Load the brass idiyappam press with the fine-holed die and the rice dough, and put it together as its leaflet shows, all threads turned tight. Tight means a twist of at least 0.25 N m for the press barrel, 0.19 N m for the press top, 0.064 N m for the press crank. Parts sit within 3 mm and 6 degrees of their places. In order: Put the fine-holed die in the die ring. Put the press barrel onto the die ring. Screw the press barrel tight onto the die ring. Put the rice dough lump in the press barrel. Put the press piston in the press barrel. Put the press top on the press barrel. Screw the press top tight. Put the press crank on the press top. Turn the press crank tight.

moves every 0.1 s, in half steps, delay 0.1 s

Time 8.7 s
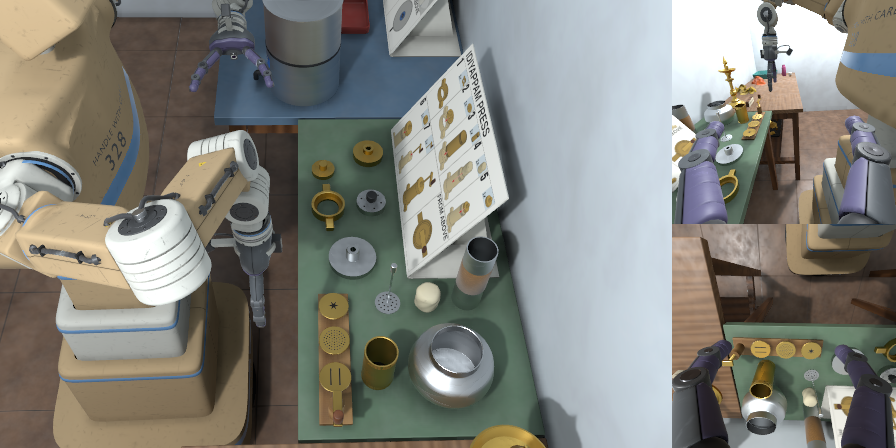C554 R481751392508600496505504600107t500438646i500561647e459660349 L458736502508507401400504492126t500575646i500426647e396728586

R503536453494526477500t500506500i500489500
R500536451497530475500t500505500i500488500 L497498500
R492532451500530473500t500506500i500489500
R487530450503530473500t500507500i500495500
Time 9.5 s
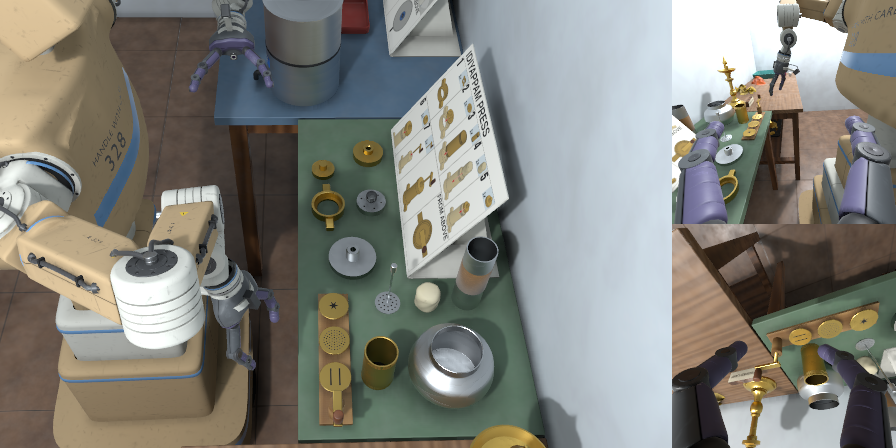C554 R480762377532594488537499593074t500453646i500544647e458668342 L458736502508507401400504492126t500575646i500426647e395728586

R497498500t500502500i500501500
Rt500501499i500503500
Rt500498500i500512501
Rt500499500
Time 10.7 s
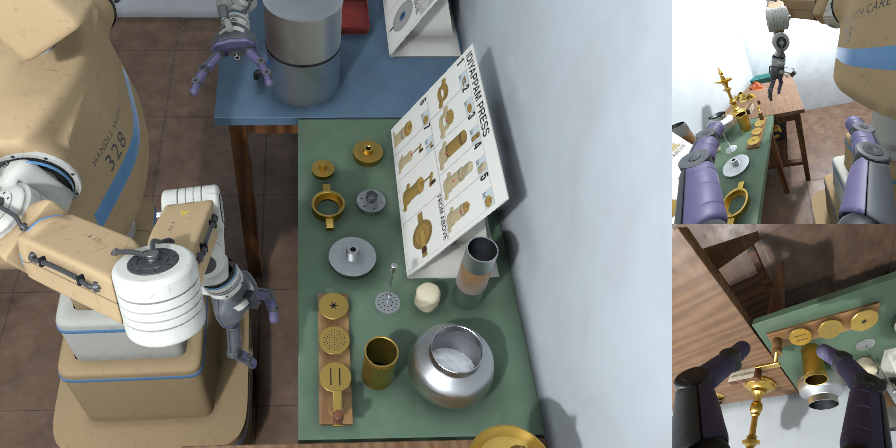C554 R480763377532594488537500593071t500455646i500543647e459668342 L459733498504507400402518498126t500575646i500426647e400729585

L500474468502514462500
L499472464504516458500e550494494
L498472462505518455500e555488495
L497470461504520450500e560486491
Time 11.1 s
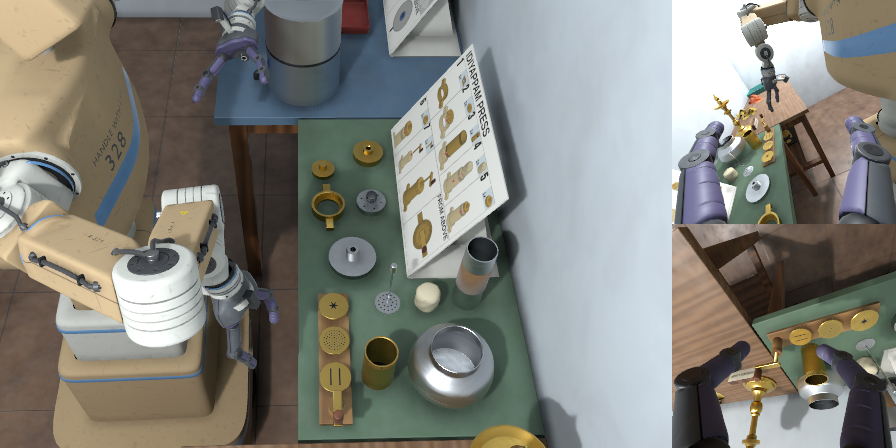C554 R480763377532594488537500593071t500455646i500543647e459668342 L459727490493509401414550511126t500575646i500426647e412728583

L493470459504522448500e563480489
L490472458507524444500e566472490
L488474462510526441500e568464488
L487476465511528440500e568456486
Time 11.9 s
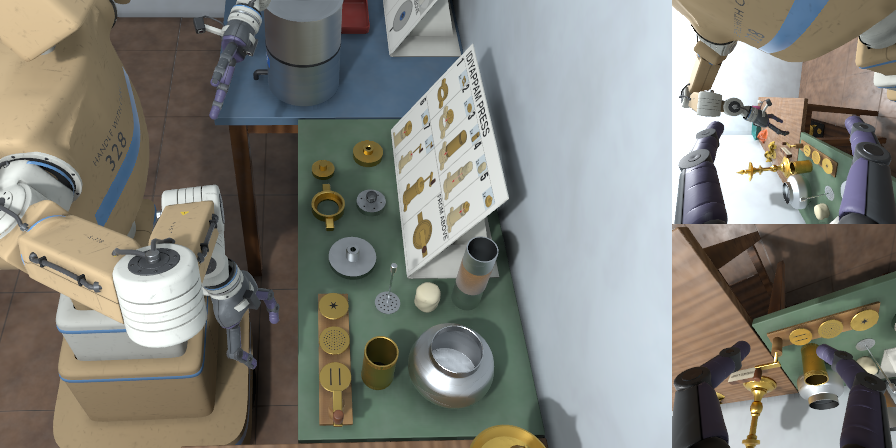C554 R480763377532594488537500593071t500455646i500543647e459668342 L455720475472536411490591540126t500575646i500426647e436713578

L494496492519534437500e543414481
L497498500520534439500e533414481
L502500506523532442500e523412481
Re501494504 L507500513523530447500e512410479
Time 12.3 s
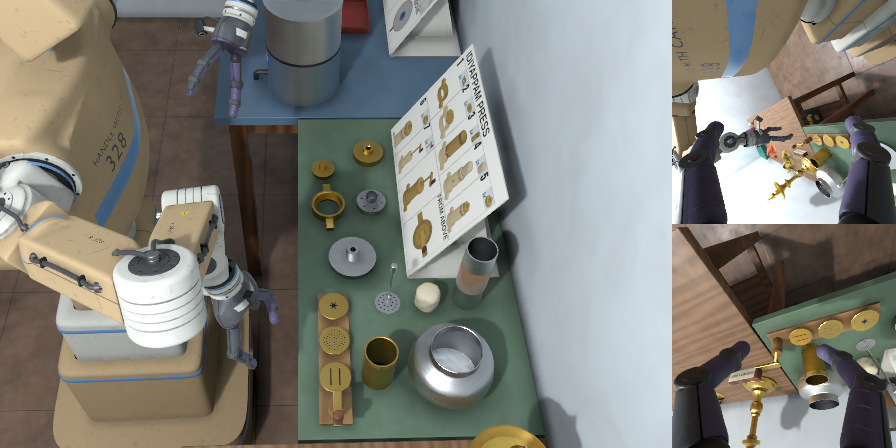C554 R480763377532594488537500593071t500455646i500543647e459668342 L455721475475563427548574547126t500575646i500426647e446691573

L511498519524530448500e507412478
L515498524525526453500e498416480
L517496527527524456500e493420480
L519492530525522460500e488426479
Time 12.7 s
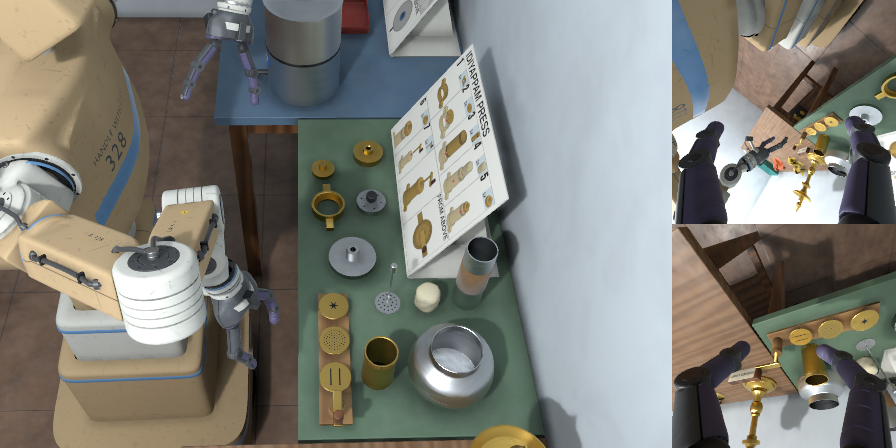C554 R480763377532594488537500593071t500455646i500543647e459667342 L459721480489583445580541544126t500575646i500426647e445672570

L519490530523520467500e484436482
L519488530522518469500e483442483
L517488530520514473500e481450484
L513488525517512478500e482458486
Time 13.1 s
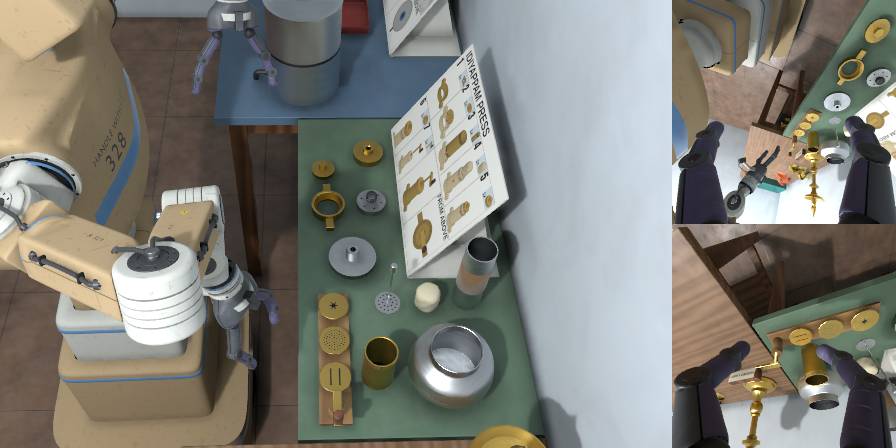C554 R480763377532594488537500593071t500455646i500543647e459667342 L464720487503591459592513536126t500575646i500426647e441659567

L511488522514510482500e485466486
L507488517512506486500e489474488
L504492512509504491500e494484492
Le498492494
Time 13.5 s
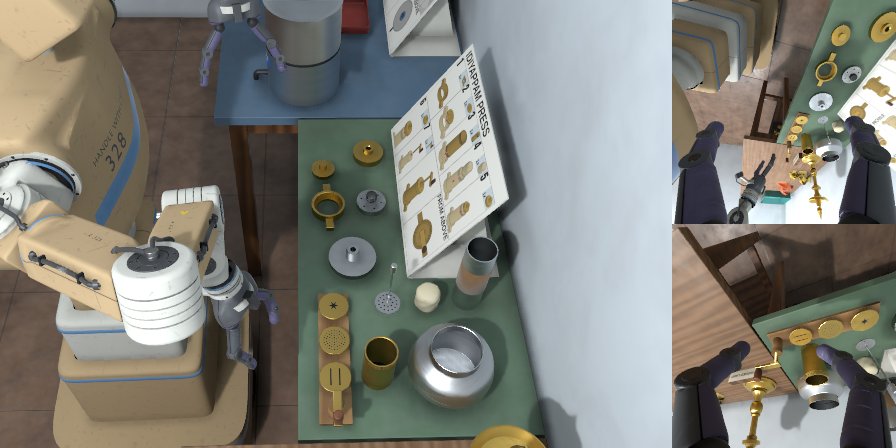C554 R480763377532594488537500593071t500455646i500543647e459667342 L466718491510594467595501531126t500575646i500426647e438654565

L498496501
hold
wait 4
L496496501
hold
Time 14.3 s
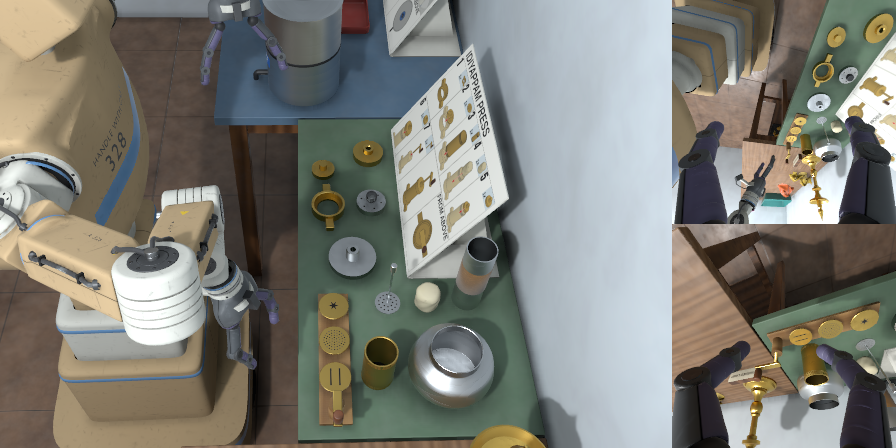C554 R480763377532594488537500593071t500455646i500543647e458667342 L467718491510594467595500531126t500575646i500426647e437653565

hold
hold
B503502500
B511507499
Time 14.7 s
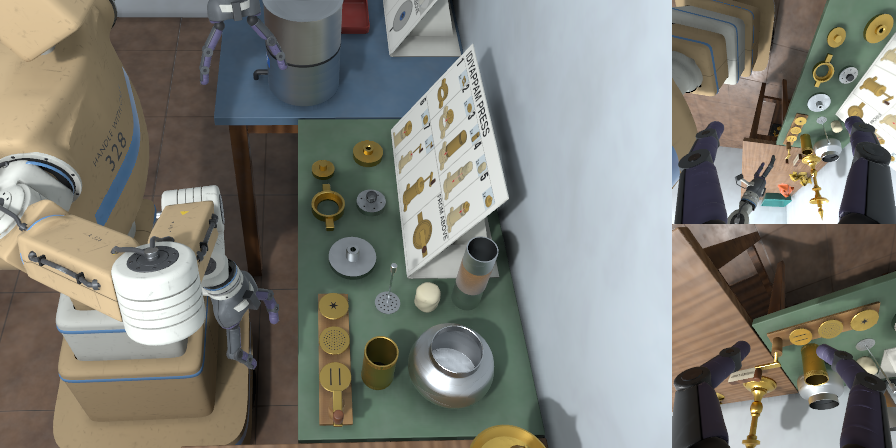C554 R480763377532594488537500593071t500455646i500543647e458667342 L466717491511594467595500531126t500575646i500426647e437653565

B519513498
B527518497
B534522496
B538524496
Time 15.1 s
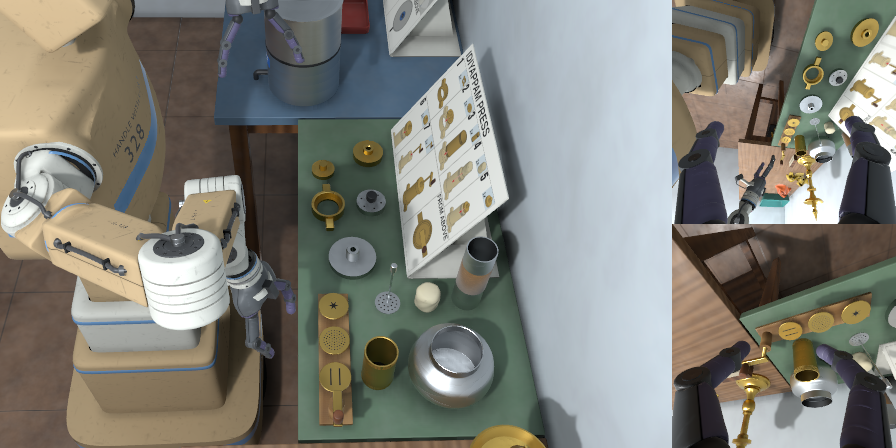C554 R489763383532594488537499593071t500455646i500543647e466667348 L476717498510594467595500531126t500575646i500426647e446653571

B540525496
B540525496
B536523496
B530520497
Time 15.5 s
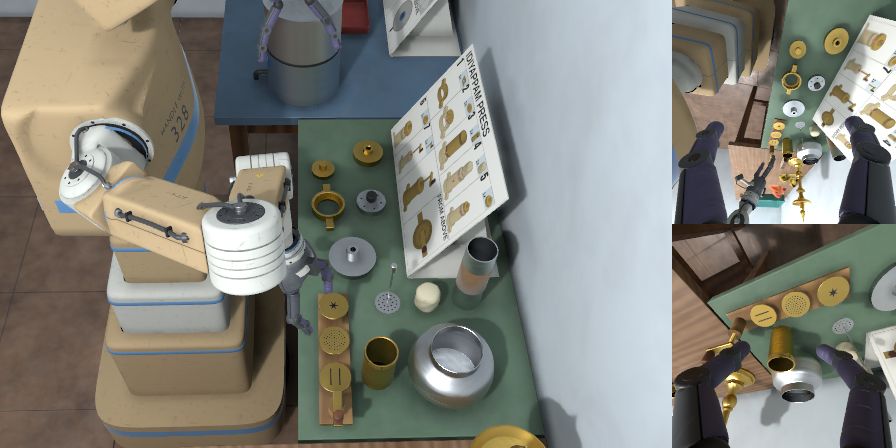C554 R505763394531594487538500592071t500455646i500543647e481667358 L494718509510594467596501530126t500575646i500426647e463653582

B524516498
B514509498
hold
hold
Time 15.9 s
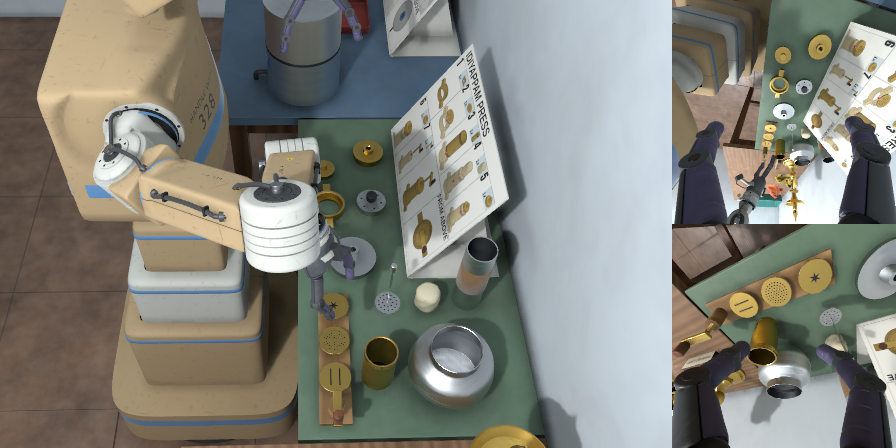C554 R512763399531594487539500592071t500455646i500543647e489667365 L502718515509594467596501529126t500575646i500426647e474653589

hold
hold
hold
hold
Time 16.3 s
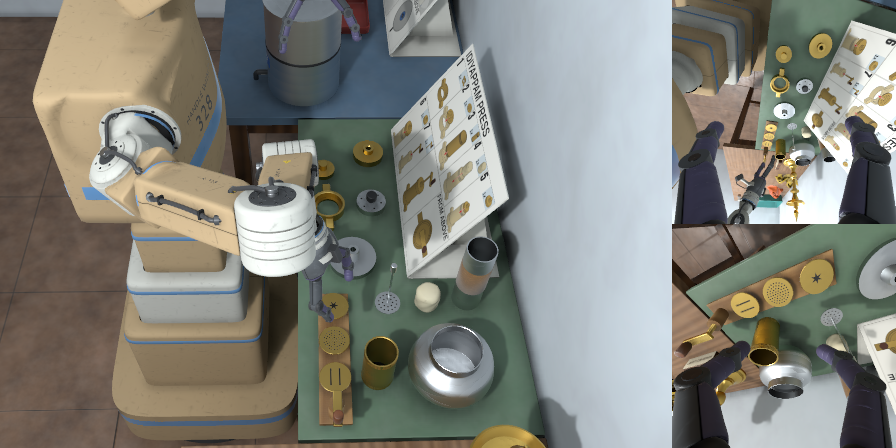C554 R512763399531594487539500592071t500455646i500543647e490667365 L502717514510594467596500529126t500575646i500426647e474653589

hold
R496516501501514502500 L497518495499502498500t500498500i500503500
R496538501503532505500 L500542490497504500500t500488500i500512500
R494560502505550504500 L503566488496506501500t500488500i500512500
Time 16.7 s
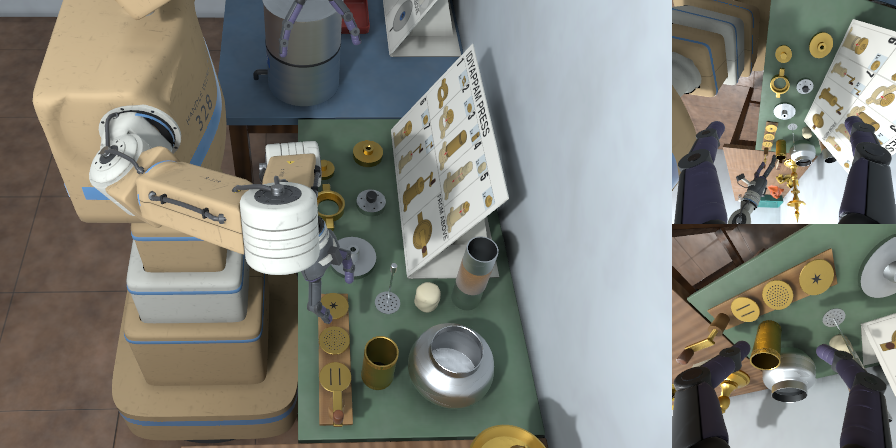C554 R511767399528595485550499587071t500455646i500543647e493670368 L501722513509594466596500527124t500571646i500430647e476656588

R493576500505562504500 L504582482494506499500t500489500i500511500
R491582501502566503500 L503594480492508499500t500493500i500511500
R490574500501562502500 L502596479490508497500t500494500i500511500e535562497
R491558501500550500500 L502600479492508496500t500495500i500511500
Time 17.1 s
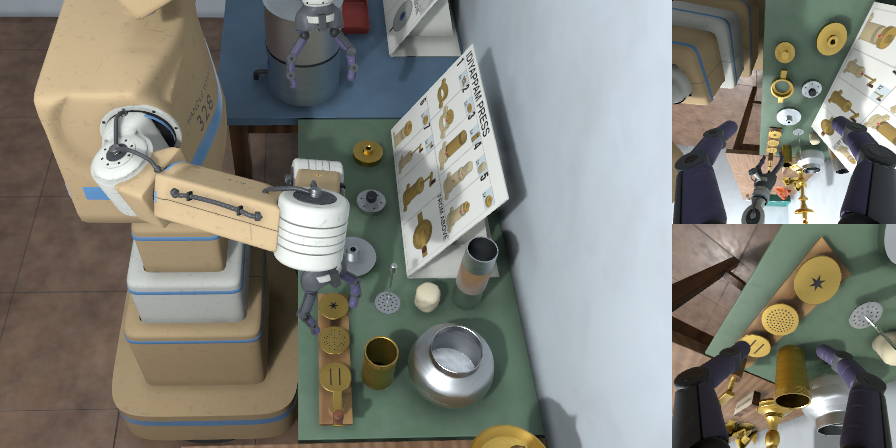C554 R510783399517596476581500558071t500455646i500543647e499680375 L503740509507592462597502522099t500559647i500443647e483665588

R493540500500534500500 L502600479492508496500t500494500i500511500
R496518501500516500500 L502598479490508497500t500493500i500511500
L505600479492508499500t500492500i500511500
R497498500 L505602479492508496500t500492500i500512500
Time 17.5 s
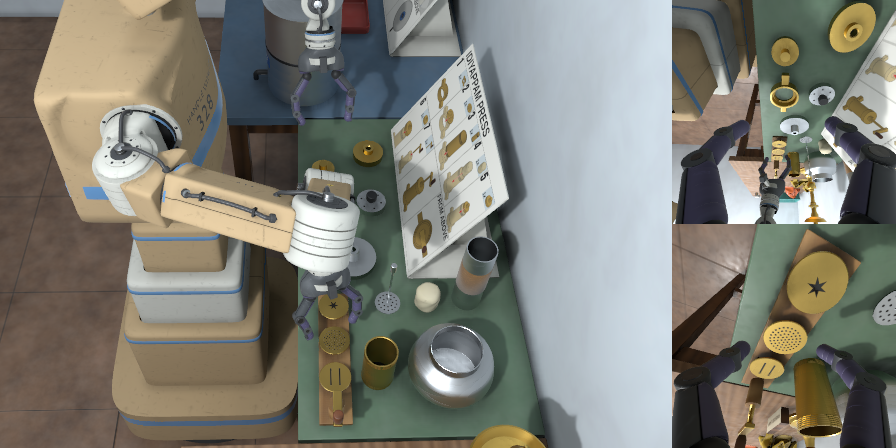C554 R509790399511596473592500539071t500455646i500543647e503688379 L504765503505589455599502515076t500550646i500458647e491685585

L504598478492506496500t500492500i500512500e512576486
R497498500500500500500 L503594480492506496500t500492500i500512500
L503584483492506496500t500492500i500505500
L502564486495504496500t500489500i500506500
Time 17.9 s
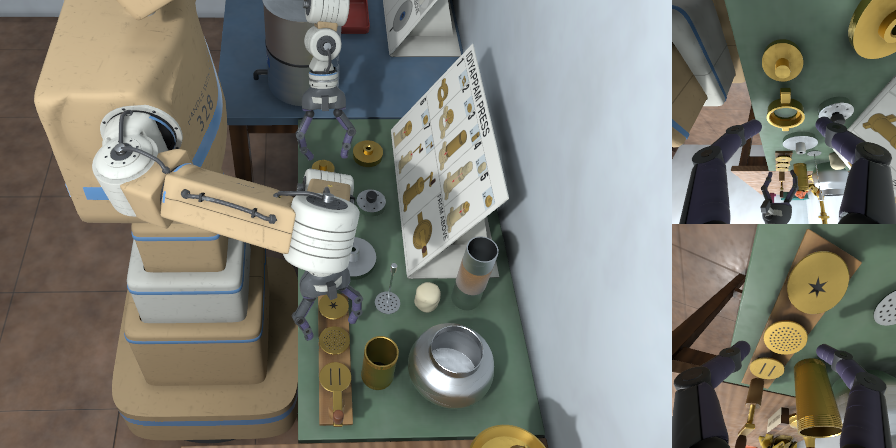C554 R509791399512596473592500539071t500455646i500543647e503688379 L505786499504587450600501509053t500540646i500470647e493701582

L501546492498502497500t500488500
L499522496498502497500t500499499i500503499
L499506498t500492498i500514496
Lt500495500i500501500
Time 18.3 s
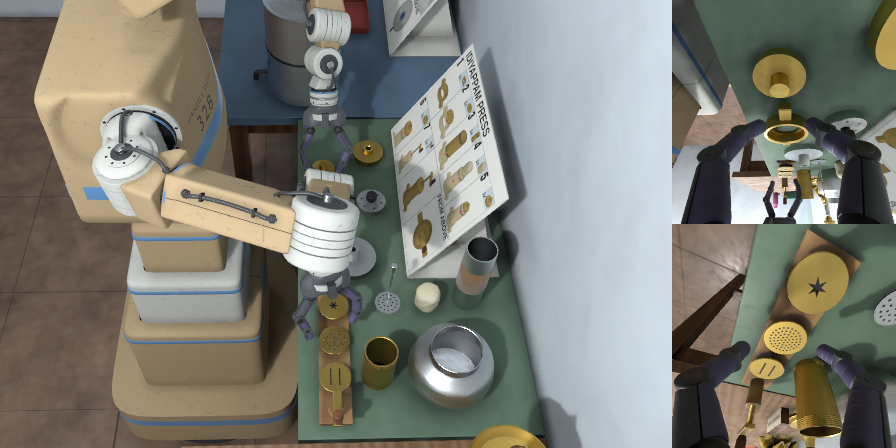C554 R509791399512596473592500540071t500455646i500543647e503688379 L506793497504586449600500508040t500532646i500476646e493707581

Lt500489498i500511497
Lt500499501i500494502
Li500495501
R498496501 Lt500503501
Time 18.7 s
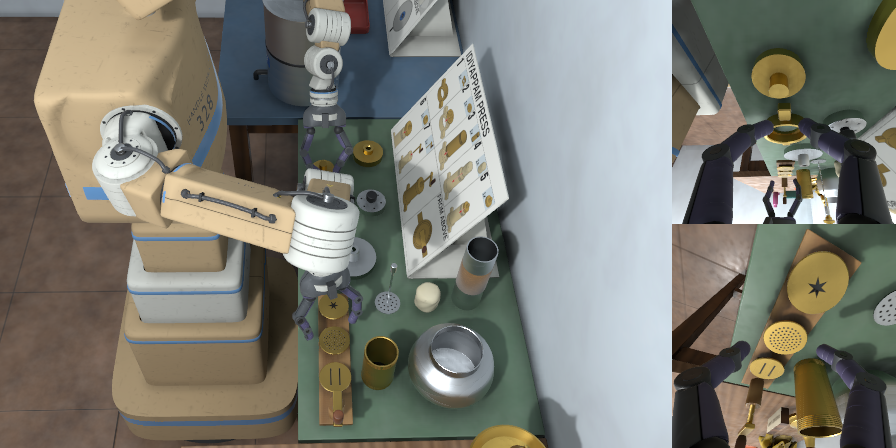C554 R509791399512596473592500540071t500455646i500543647e503688379 L506793497504586449600500508029t500525645i500479646e493707581

R498494501 L500496500
hold
hold
hold
R499512496e501506502 L499512491
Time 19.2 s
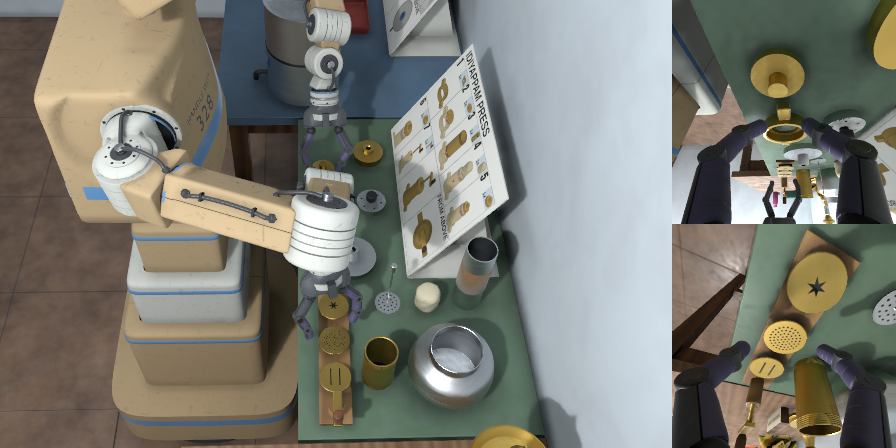C554 R509790399511596473592500540071t500455646i500543647e503688379 L506792497504586449600500508036t500527646i500474646e493706581

R503526490 L498524484500498500500
R505526489 L499526481
R504522492e498524487 L500524483
R503520493e495530486 L498522487
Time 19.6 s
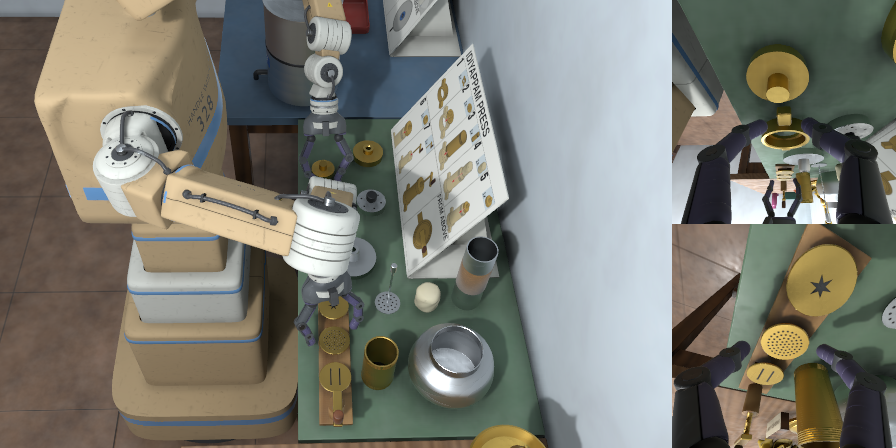C554 R510795397511596473592500539071t500455646i500543647e503691379 L506797494505586449600500509036t500527646i500474646e493710578

R499516496e496526491 L497516490500498500500
L498508494
L500500500500500500500
R498498501
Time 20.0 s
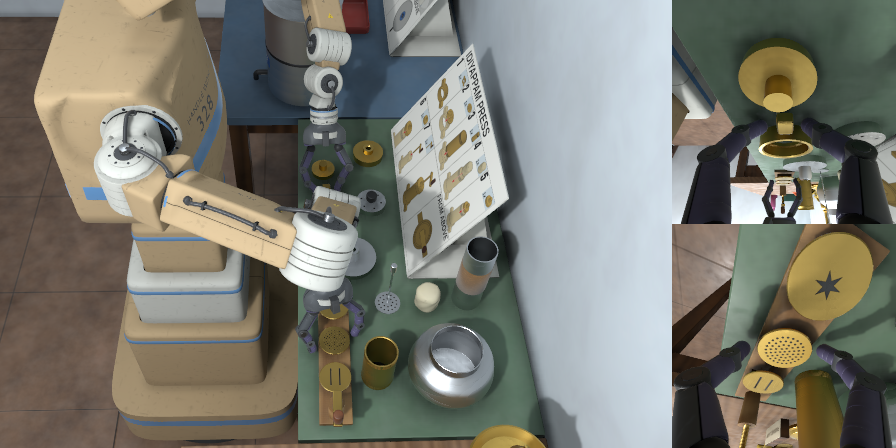C554 R511799396511596473592500539071t500455646i500543647e502695377 L506801492505586449600500509036t500526646i500474646e494713575

hold
Lt500495500i500506500
Lt500489500i500512500
Lt500489500
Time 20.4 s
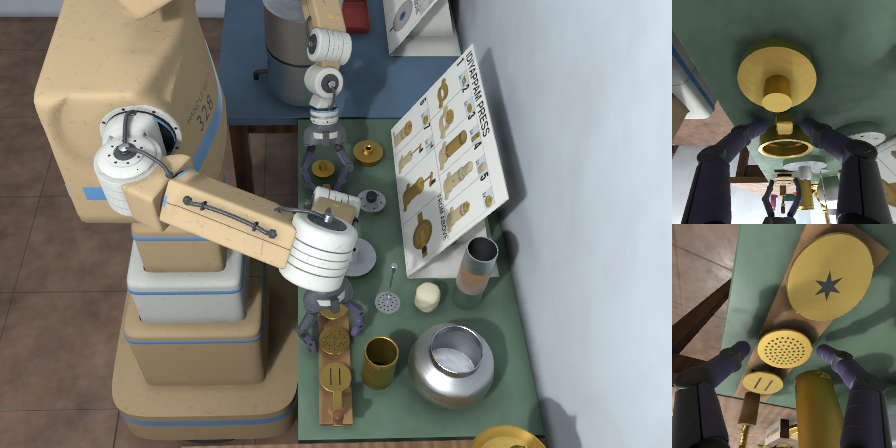C554 R511799396511596473592500540071t500455646i500543647e502695377 L506801492505586449600500509032t500525646i500476647e494713575

Lt500489500i500511500
Lt500494498i500509497
Lt500488495i500518492
L496500501t500484492i500525487
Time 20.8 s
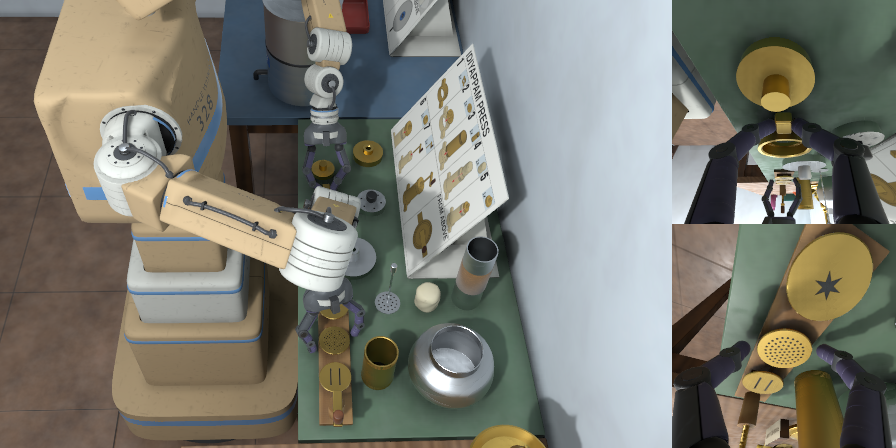C554 R511799396512596473592500540071t500455646i500543647e502695377 L506801492505586449600500509014t500516646i500485646e494713575

Li500523489
Lt500483493i500524489
Lt500489496i500516494
Lt500491497i500514495
Rt500506500i500494500 Lt500488495i500518492
Rt500501500i500498500 Lt500486494i500520491
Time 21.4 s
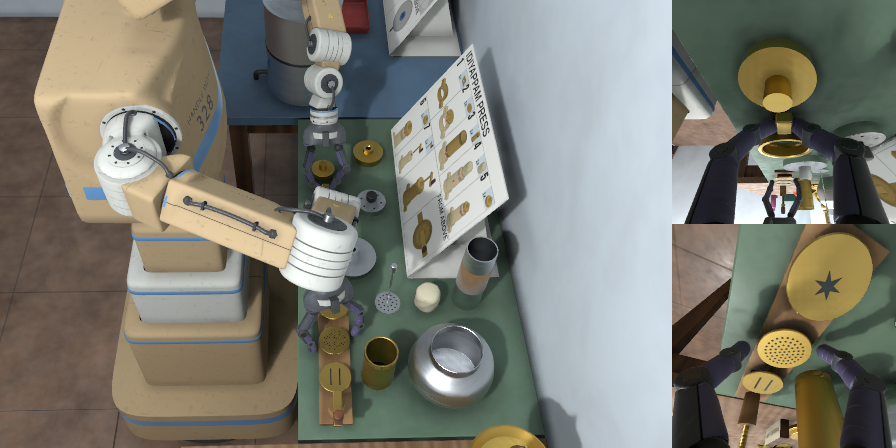C554 R511799396512596473592500540071t500455646i500543647e502695377 L506801492505586449600500509013t500515646i500486646e494713575

Rt500504500i500493500 Lt500484493i500523489
Rt500505500 Lt500483493i500524489
Rt500505500i500495500
Rt500505500i500495500 Lt500484493
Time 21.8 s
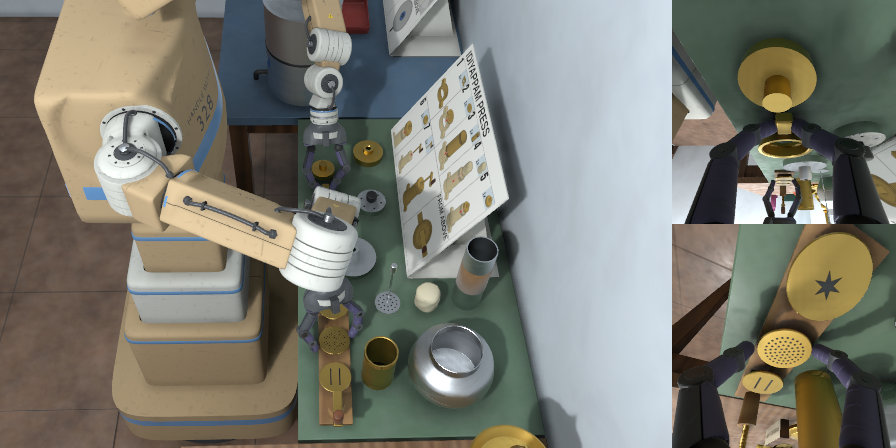C554 R511799396512596473592500540058t500462646i500537647e502695377 L506801492505586449600500509012t500515645i500486646e494713575

Rt500501500i500499500
Rt500504499i500494499
hold
Rt500504499i500493499
hold
Rt500504500
R498496501
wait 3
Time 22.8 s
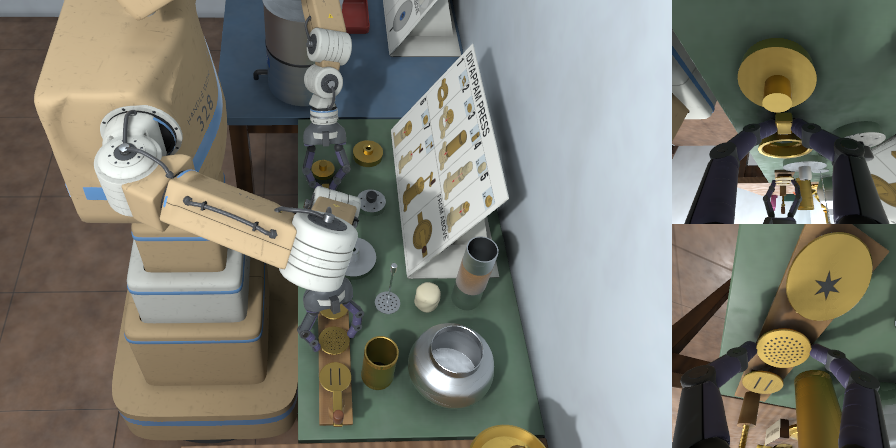C554 R511799396512596473592500540055t500464646i500535646e502695377 L506801492505586449600500509012t500515645i500486646e494713575

R498496501
hold
hold
R498476504 L494498499500496500500
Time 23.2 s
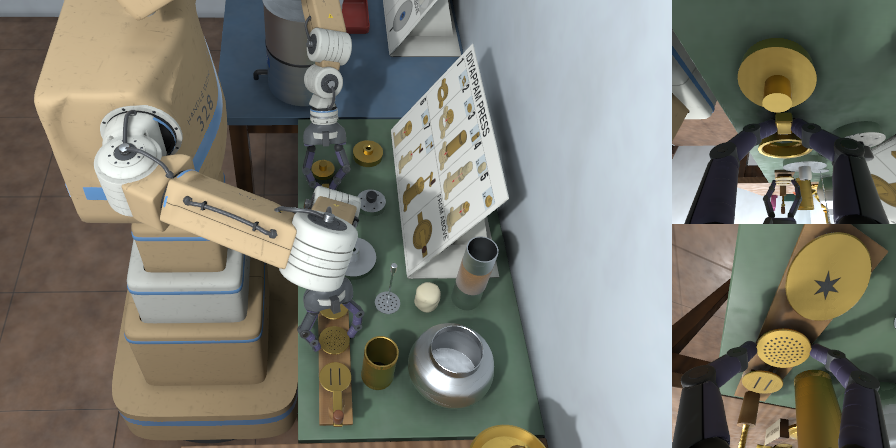C554 R511799396512596473592500540055t500464646i500535646e502695377 L506801492505586449600500509012t500515645i500486646e494713575

R495456511501492502500 L489498495500490500500
R492456533505472507500 L483498493500484500500
R492464557505452511500 L477498489500480500500
R491474577507436513500 L478498486500478500500t500485494i500521490
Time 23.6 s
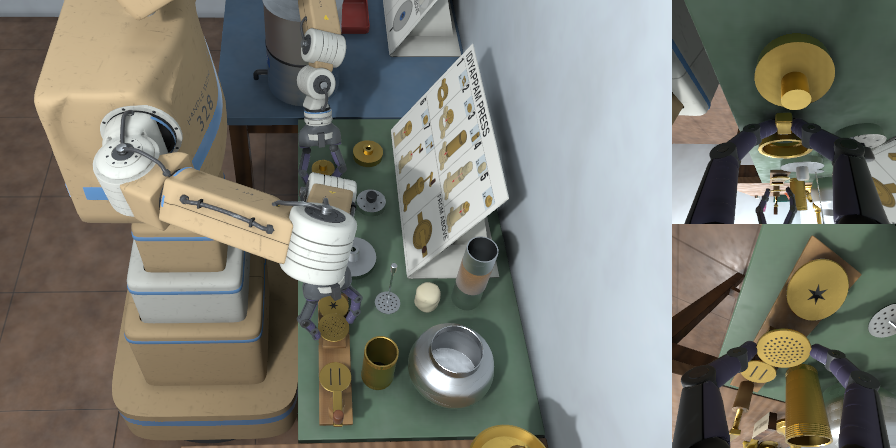C554 R510791401512597477585502552055t500464646i500535646e502691377 L504801491509586450598500518012t500515645i500486646e493714576

R488484587508428514500e514486544 L479498488500478500500t500484493i500523489
R490490589508424511500 L483498490500482500500t500489495i500516493
R487490585509426509500 L488498494500488500500t500487495i500519492e503502490
R487490588507424507500 L492498496t500489495i500516493
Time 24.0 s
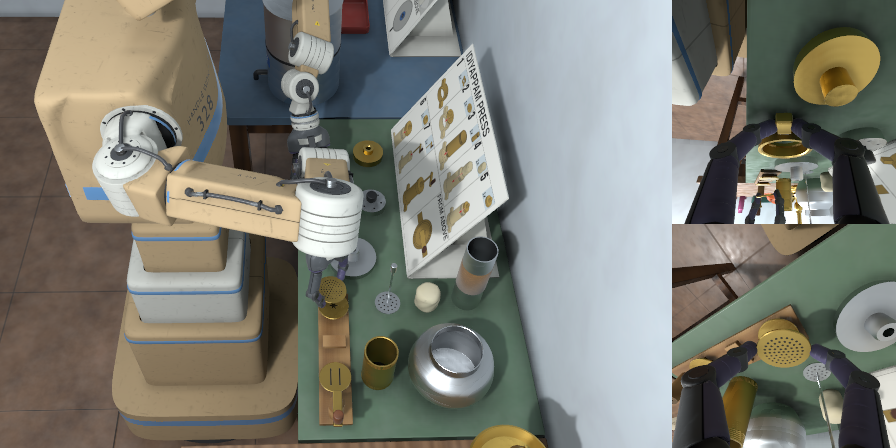C554 R509788423513599491538503592055t500464646i500535646e505687387 L500801488517586452594500533012t500515646i500486646e493717573

R488490587508424504500 L496498498t500493497i500510496
R488490587508426501500
R489490584509426499500
R487490585509424496500e504496537
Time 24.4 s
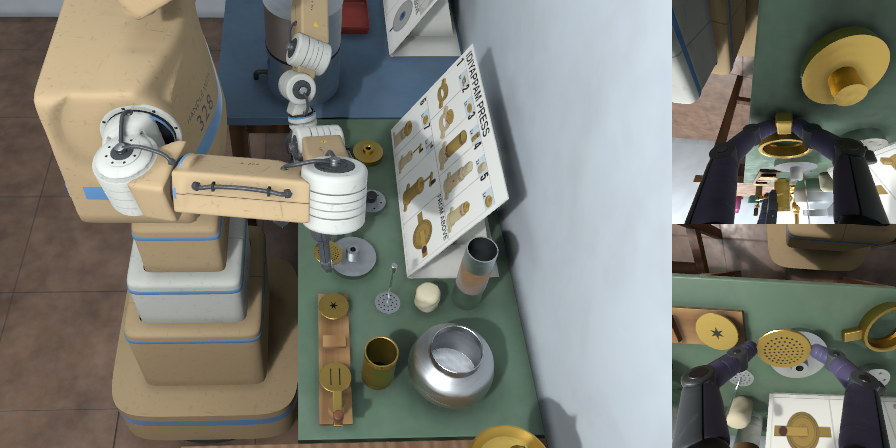C554 R507787440513599503488499599055t500464646i500535646e507687394 L500801488517586452594500534013t500515645i500486646e493717573

R488490587510424493500e503496542
R490490586510426490500e502498540
R488490587509426489500 Lt500492497i500512495
R489492584510428486500 Li500511496
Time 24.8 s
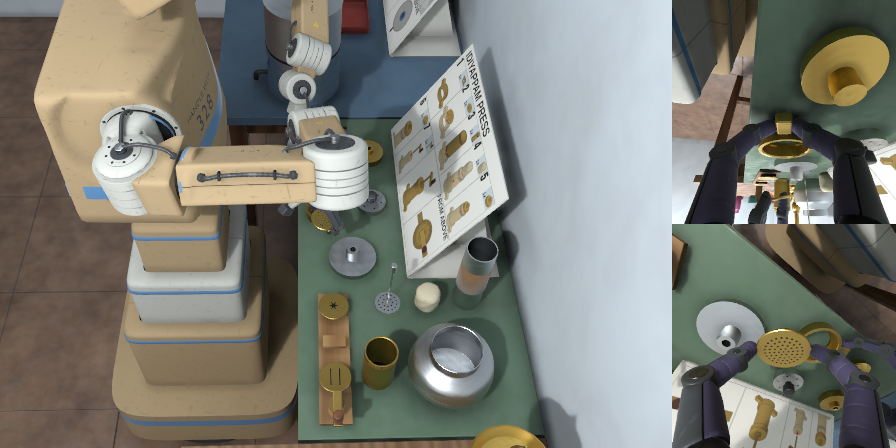C554 R505785462513598518431496572055t500464646i500535646e508686407 L500801488517586452594500533013t500515645i500486646e493717573

R489498577508432484500
R492512550506456488500
R494524526505476494500
R497518507
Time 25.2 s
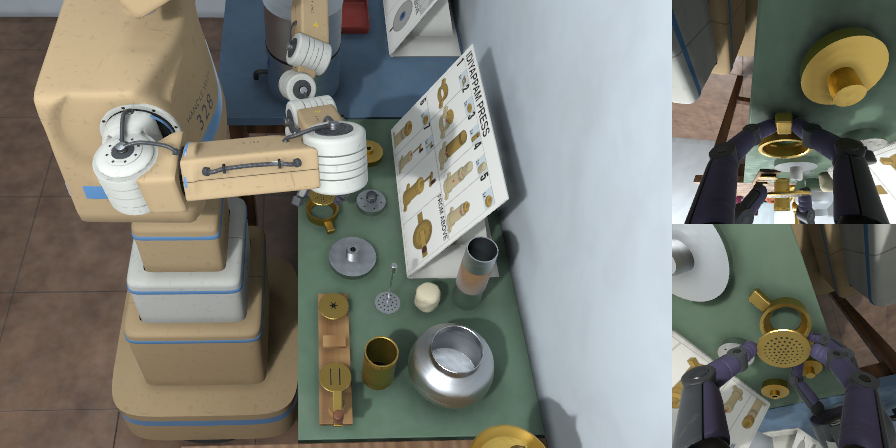C554 R504787475513596526410500544055t500464646i500535646e507689413 L500801488517586452594500533013t500515645i500486646e493717573

R499504498
hold
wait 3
R498498497 L499500498
hold
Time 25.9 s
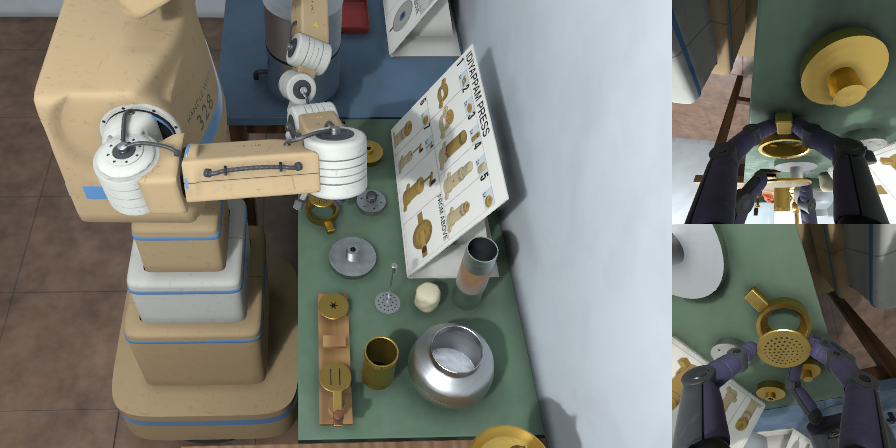C554 R504789475512595527409500542055t500464646i500535646e508691412 L500801488517586452594500533013t500515645i500486646e493717573

Li500512495
Lt500490496i500515494
Lt500488496i500517493
R499500498 Lt500486494i500521490
R500510500 Lt500484493i500523489
R500518500 Lt500484493i500524488
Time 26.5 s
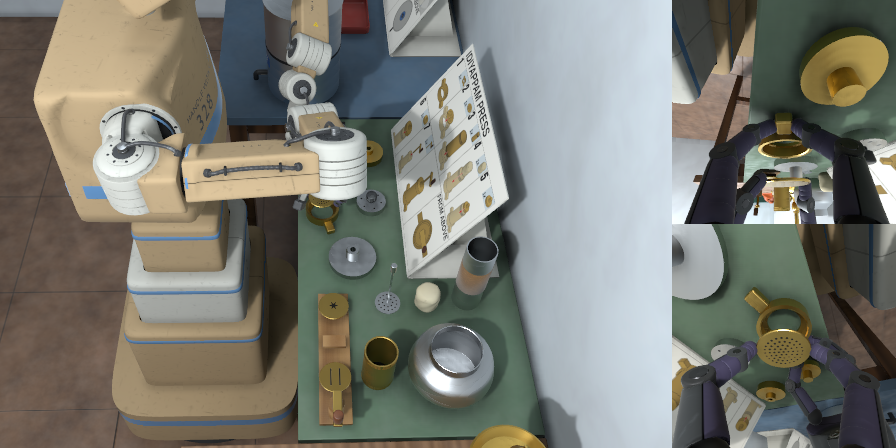C554 R504789475512595527409500542055t500464646i500535646e508692413 L500801488517586452594500534012t500515645i500486646e493717573

R497520500
R497520500
R499514498
R499510498
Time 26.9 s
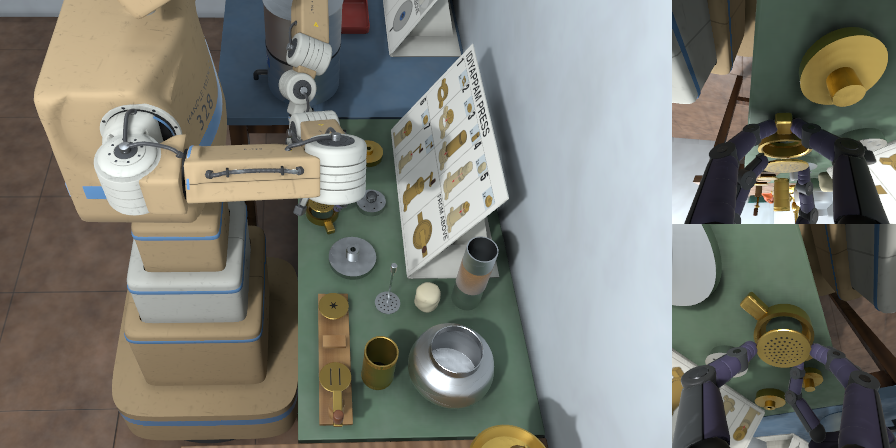C554 R504794475512595527409500542055t500464646i500535646e508695413 L500801488517586452594500534012t500515645i500486646e493717573

hold
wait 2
R497498500
hold
hold
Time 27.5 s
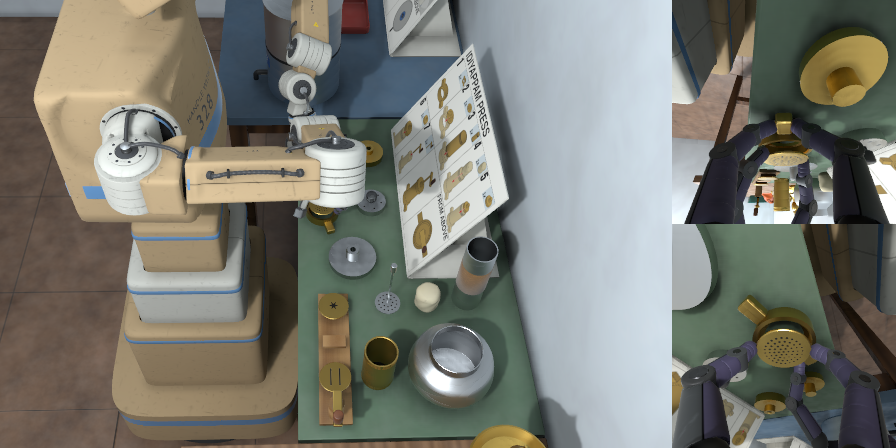C554 R504796475512595527409500542055t500464646i500535646e507697413 L500801488517586452594500534012t500515645i500486646e493717573

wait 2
Rt500502500i500497500
Rt500499500i500499500
Rt500498500i500502500
Rt500496500i500504500
Rt500496500i500505500
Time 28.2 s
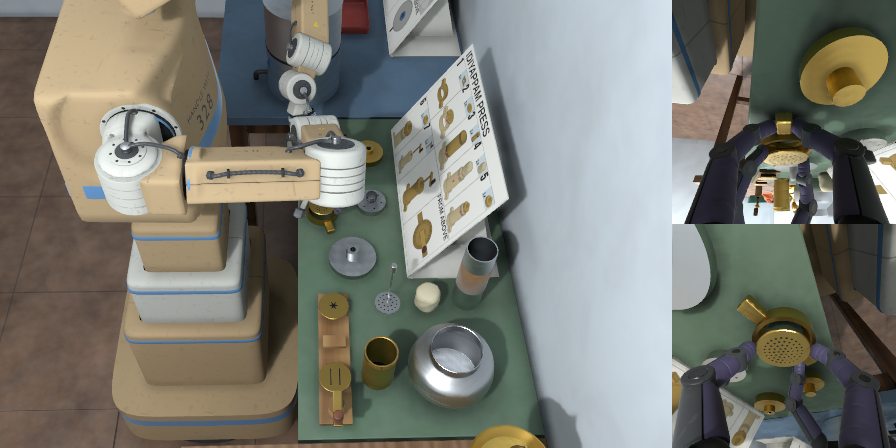C554 R504796475512595527409500542057t500462646i500536647e507697413 L500801488517586452594500534012t500515645i500486646e493717573

hold
hold
hold
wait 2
R496476498499498498500t500493500i500508500e501478502
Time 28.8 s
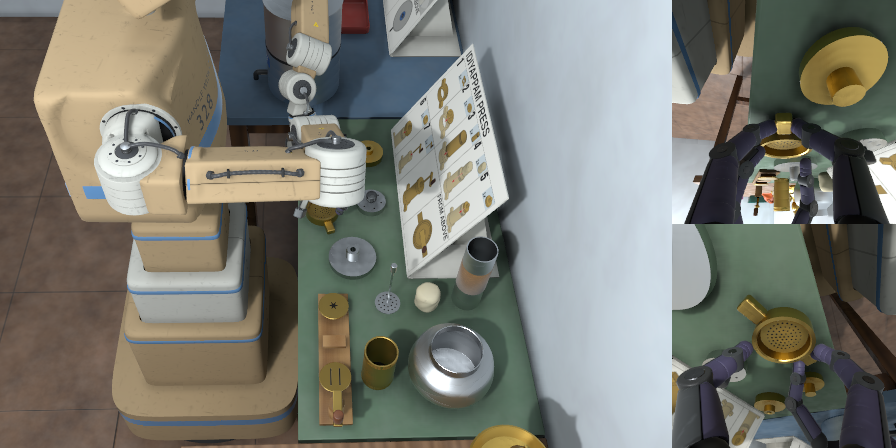C554 R504796475512595527409500542066t500458646i500540647e507697413 L500801488517586452594500534012t500515645i500486646e493717573

R497454492499496498500e500458497
R499448471497484495500i500506500
R500454446493470493500
R502462420489454491500i500501500
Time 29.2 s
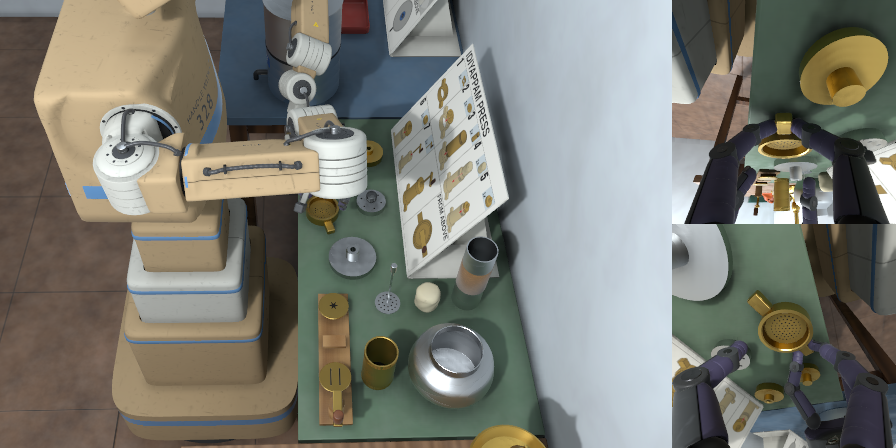C554 R504787471513596526406503534079t500452646i500547647e508687408 L500801488517586452594500534012t500515645i500486646e493717573

R503470402486444490500
R503476397484442492500
R503478397484440492500
R507478397486438490500e475478410
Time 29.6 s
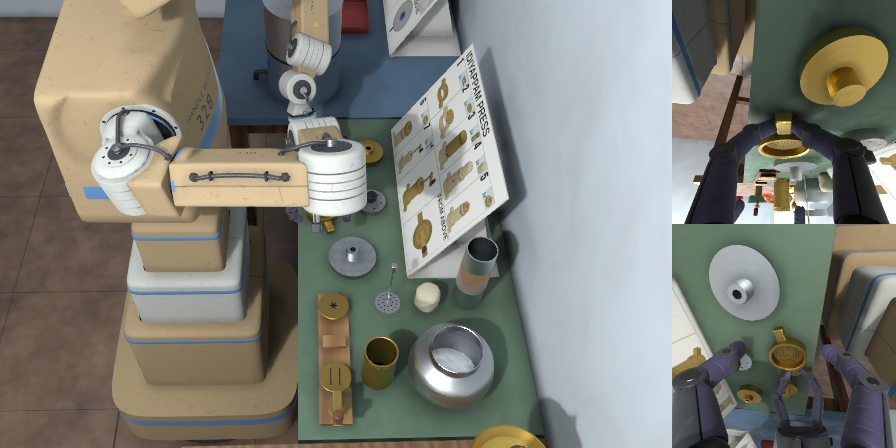C554 R505781450510597521401512492080t500452646i500548647e505678390 L500801488517586452594500534012t500515645i500486646e493717573

R512476396484436492500e469486409
R518476398485436493500e463496411
R528478401485436493500e461498417
R536478403487436495500e460504430
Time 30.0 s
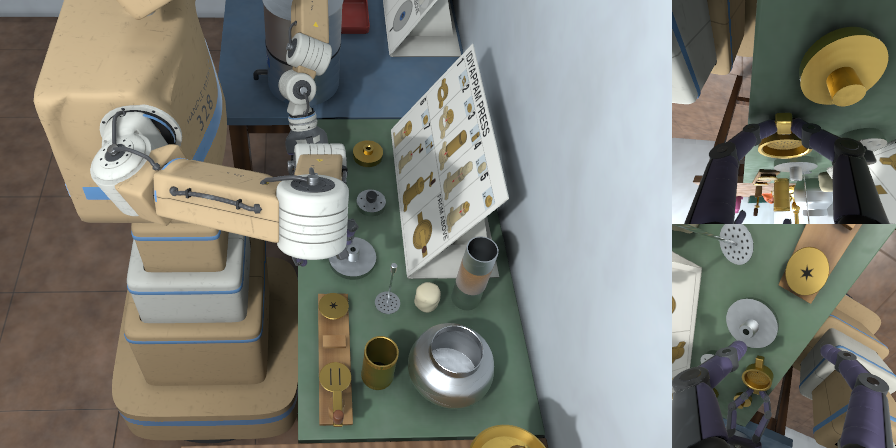C554 R507777429507598516414514450080t500452646i500548647e498676374 L500801488517586452594500534012t500515645i500486646e493717573

R543478405485436496500e464498447
R548478409488438497500e471492467
R551478410486436498500e477498472
R552478411487436499500e486504480
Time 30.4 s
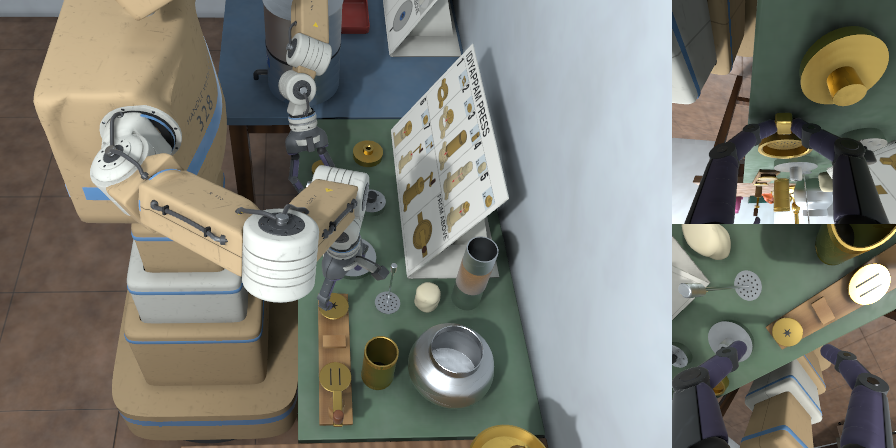C554 R517772405504600509453509412080t500451646i500548647e488676359 L500801488517586452594500534012t500515645i500486646e493717573

R550478412490438500500e490496490
R550480415490440500500e497494500
R544488427490446500500e505500507
R528506450492462499500e511512509
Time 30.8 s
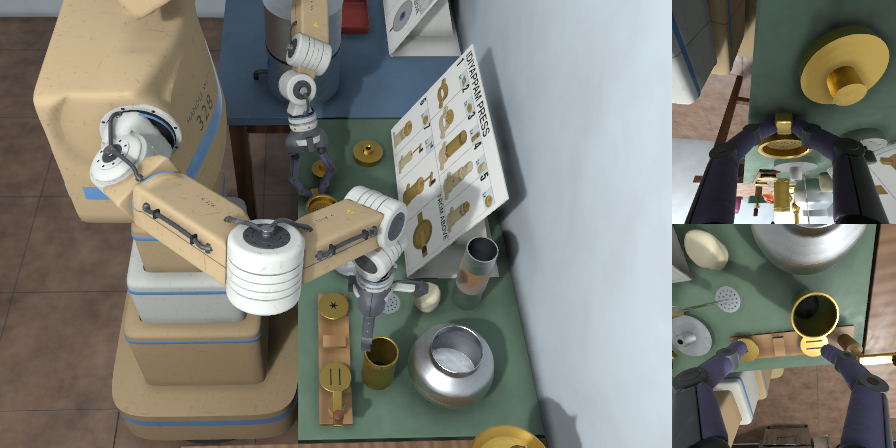C554 R528768386501600503497503400080t500451646i500548647e486676357 L500801488517586452594500534012t500515645i500486646e493717573

R514522475494480499500e513516508
R504518492
hold
hold
